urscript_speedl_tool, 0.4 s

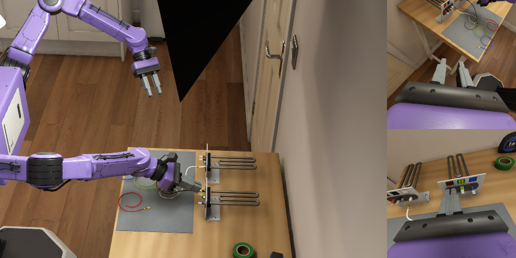R 47 1336 1387, 89 46 -3, -3 0 -100, 2. L -110 1261 1805, 34 67 -66, -89 0 -45, 28. Camera 2205, 2 62 78, 100 -3 0

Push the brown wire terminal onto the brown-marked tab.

speedl(in_tool([-0.001, 0.003, 0.002, -0.01, 0.00, -0.01]), a=5) # right
rq_move(219) # right
speedl(in_tool([0.001, 0.002, 0.001, 0.00, 0.00, 0.00]), a=5) # left
rq_move(180) # left
